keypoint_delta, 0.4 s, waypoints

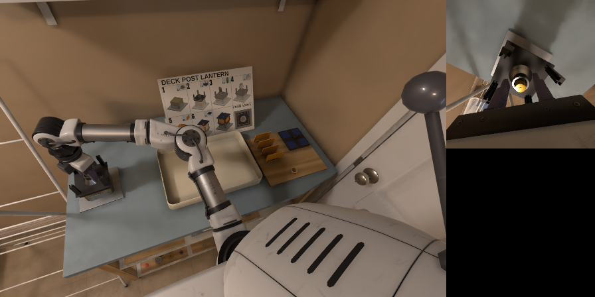R -412 677 362, 1 100 0, 91 -1 -42, 48. Base. Camera 789, 7 80 60, 100 -9 0

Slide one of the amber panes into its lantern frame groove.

R510451503527500489472500512 B500500500
